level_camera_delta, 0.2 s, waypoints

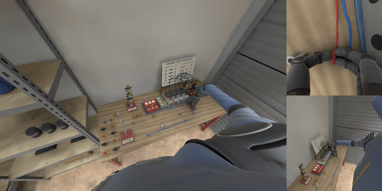R 604 1018 703, 0 100 0, 2 0 100, 6, tips 0 -17 158, 15 11 159, -15 13 159. Base. Camera 1012, 0 75 66, 100 1 0

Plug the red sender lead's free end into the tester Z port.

R500500500500500500494t500516491i500489494m500488494 B500500500
